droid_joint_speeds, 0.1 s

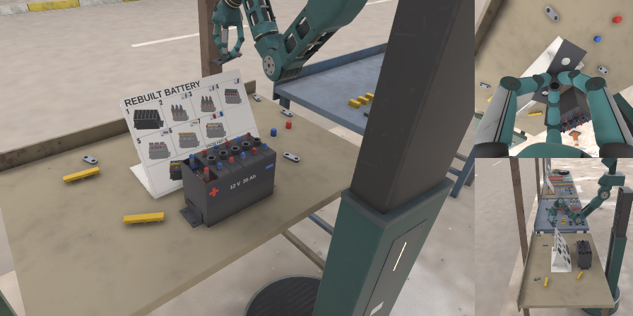R joints 1 34 110 15 -103 168, 557 18 318, 4 2 -100, -94 -33 -4, 15, tips 0 -14 150, 14 8 151, -16 9 152. Torso joints 825. Base. Camera -393 582 664, 69 -44 -57, -54 -84 1

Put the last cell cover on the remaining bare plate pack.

[-0.33, -0.34, 0.71, 0.20, -0.32, -0.09, 0.78, 0.000, 0.000, 0.000, 0.000, 0.000, 0.000, 0.000, 0.000, 0.000, 0.000, 0.000, 0.000, 0.00]
